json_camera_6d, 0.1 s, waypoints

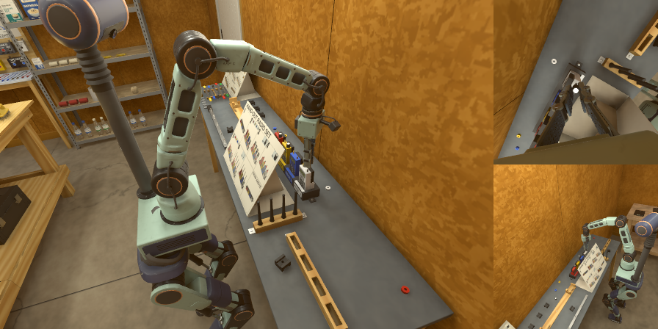R 221 -14 919, 9 79 61, -48 57 -67, 15. Base. Camera 1590, -9 -79 -61
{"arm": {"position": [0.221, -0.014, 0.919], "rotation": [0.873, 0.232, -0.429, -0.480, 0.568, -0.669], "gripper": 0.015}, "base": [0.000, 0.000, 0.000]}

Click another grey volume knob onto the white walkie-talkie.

{"arm": {"position": [0.223, -0.002, 0.927], "rotation": [0.873, 0.232, -0.430, -0.480, 0.567, -0.669], "gripper": 0.000}, "base": [0.000, 0.000, 0.000]}
